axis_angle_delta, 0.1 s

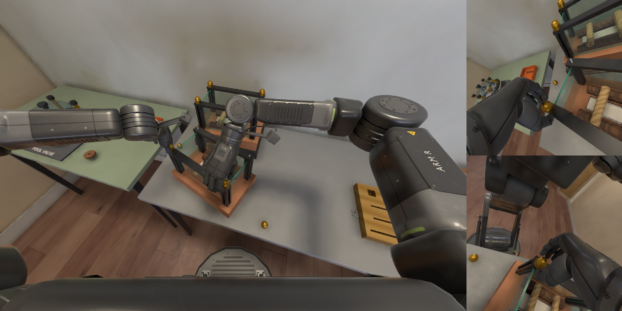R 311 25 215, -1 0 -100, -84 55 1, 34, tips 15 23 125, 21 71 125, 4 71 125, -13 72 121, -28 74 109. L 458 231 216, 0 0 -100, -95 -31 1, 34, tips 15 -22 124, 21 -71 125, 4 -71 125, -13 -71 121, -27 -73 110. Base. Head 0 51. Camera 70 1 655, 62 0 -79, 0 -100 0

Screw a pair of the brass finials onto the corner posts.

right position: 0.0 0.1 0.0; rotation: -0.53 -0.55 -0.64 0.1; gripper: 2.4; thumb: 0.0 0.6 0.0; index: 0.0 -0.5 0.0; middle: 0.0 -0.5 0.0; ring: 0.0 -0.5 0.0; little: 0.0 -0.5 0.0
left position: 0.0 0.1 0.0; gripper: 2.5; thumb: 0.0 -0.5 0.0; index: 0.0 0.4 0.0; middle: 0.0 0.5 0.0; ring: 0.0 0.5 0.0; little: 0.0 0.4 0.0
base: 0.0 0.0 0.0
head: 0.1 0.0
